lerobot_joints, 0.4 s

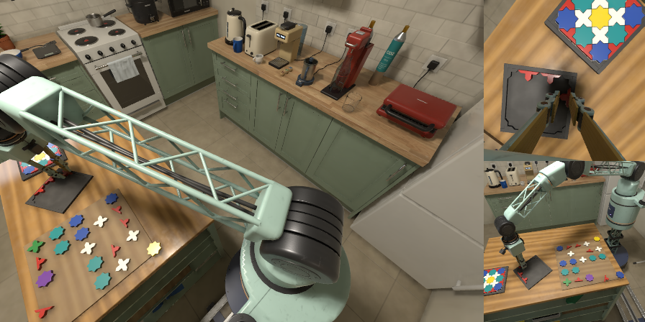R joints -26 73 48 0 59 -8, 987 459 43, 0 0 -100, 55 -83 1, 27. Torso joints 262. Base. Camera 34 161 821, 43 -40 -81, -68 -73 0
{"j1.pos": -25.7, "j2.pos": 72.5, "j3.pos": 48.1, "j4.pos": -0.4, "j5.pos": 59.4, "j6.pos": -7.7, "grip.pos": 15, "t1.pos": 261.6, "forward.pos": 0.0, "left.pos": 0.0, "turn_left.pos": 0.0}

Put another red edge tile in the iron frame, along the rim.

{"j1.pos": -25.7, "j2.pos": 72.7, "j3.pos": 48.1, "j4.pos": -0.4, "j5.pos": 59.0, "j6.pos": -7.7, "grip.pos": 9, "t1.pos": 261.6, "forward.pos": 0.0, "left.pos": 0.1, "turn_left.pos": 0.0}
